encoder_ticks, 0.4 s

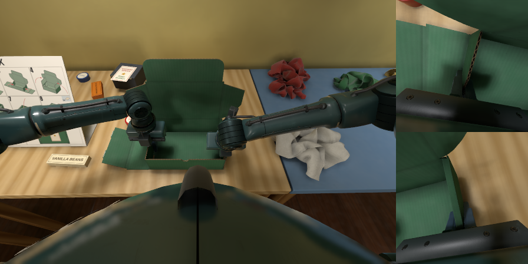R joints 80 28 -113 111 43 -70 100, 439 -83 22, 44 -1 -90, -2 -100 0, 10. L joints 67 39 -89 99 69 -79 61, 436 156 15, 1 0 -100, -2 -100 0, 3. Torso joints 470. Base. Head 0 52. Camera 100 -1 531, 62 0 -79, 0 -100 0
2956,2361,761,3308,2536,1250,3186,10,2806,2489,1031,3175,2837,1149,2742,3,470,0,0,2048,2047,2640

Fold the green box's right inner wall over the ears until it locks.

2946,2358,756,3297,2526,1258,3188,7,2815,2497,1038,3193,2849,1132,2741,43,468,0,0,2048,2048,2638
